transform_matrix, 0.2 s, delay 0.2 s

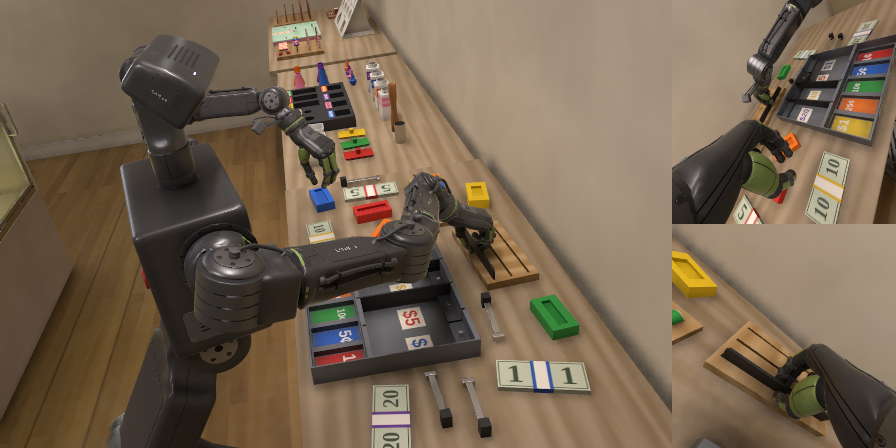R 629 77 38, 9 -3 -100, 97 -20 10, 7, tips 15 35 124, 24 58 126, 6 57 126, -10 40 66, -21 39 60. L 354 338 182, 0 -1 -100, -63 78 0, 16, tips 15 -31 124, 24 -63 125, 6 -63 125, -10 -41 66, -21 -39 60. Base. Camera -1 -879 847, 25 81 -53, 92 -37 -12
right matrix: 0.202 0.975 0.094 0.629 0.979 -0.200 -0.027 0.077 -0.008 0.097 -0.995 0.038; gripper: 0.007; thumb: 0.015 0.035 0.124; index: 0.024 0.058 0.126; middle: 0.006 0.057 0.126; ring: -0.010 0.040 0.066; little: -0.021 0.039 0.060
left matrix: -0.780 -0.625 -0.002 0.354 -0.625 0.780 -0.006 0.338 0.005 -0.003 -1.000 0.182; gripper: 0.016; thumb: 0.015 -0.031 0.124; index: 0.024 -0.063 0.125; middle: 0.006 -0.063 0.125; ring: -0.010 -0.041 0.066; little: -0.021 -0.039 0.060
base: 0.000 0.000 0.000

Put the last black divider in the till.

right matrix: 0.202 0.975 0.094 0.629 0.979 -0.200 -0.029 0.077 -0.010 0.098 -0.995 0.038; gripper: 0.000; thumb: 0.015 0.045 0.122; index: 0.023 0.050 0.124; middle: 0.006 0.051 0.124
left matrix: -0.781 -0.625 -0.002 0.355 -0.625 0.781 -0.005 0.338 0.005 -0.003 -1.000 0.182; thumb: 0.014 -0.031 0.124
